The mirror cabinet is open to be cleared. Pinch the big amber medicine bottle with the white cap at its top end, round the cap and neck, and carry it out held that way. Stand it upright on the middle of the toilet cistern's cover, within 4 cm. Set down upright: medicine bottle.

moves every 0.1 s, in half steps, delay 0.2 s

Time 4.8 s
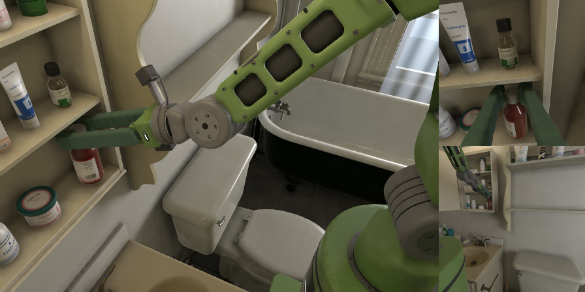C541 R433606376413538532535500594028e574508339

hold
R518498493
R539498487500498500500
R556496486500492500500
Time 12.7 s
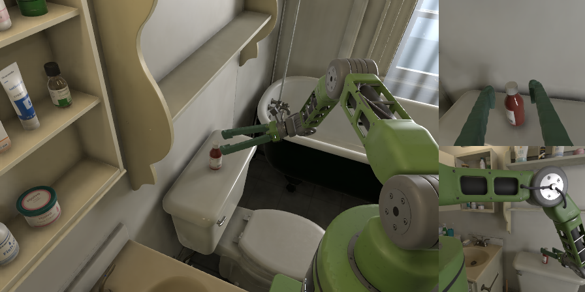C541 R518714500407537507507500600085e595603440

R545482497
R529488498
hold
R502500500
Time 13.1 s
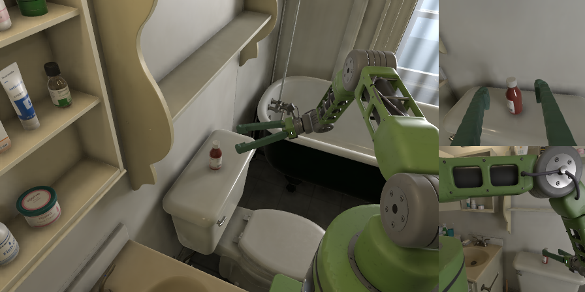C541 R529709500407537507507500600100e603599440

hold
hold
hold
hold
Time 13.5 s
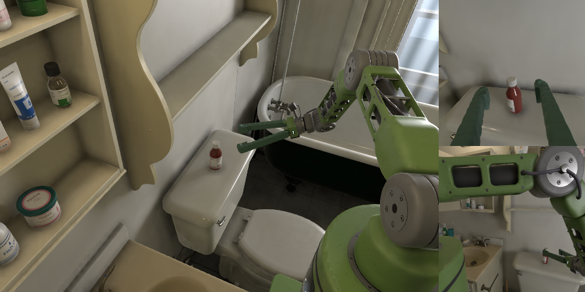C541 R529709500407537506507500600100e603599440

hold
hold
hold
hold
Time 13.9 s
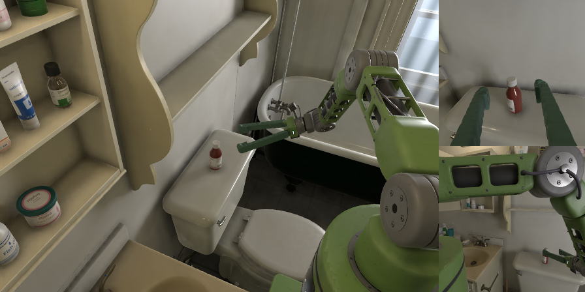C541 R529709500407537506507500600100e603599440

hold
hold
hold
hold
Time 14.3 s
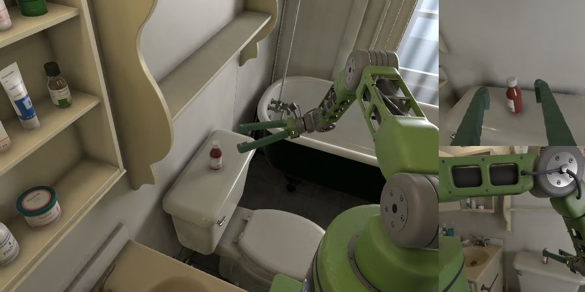C541 R529709500407537506507500600100e603599440

done
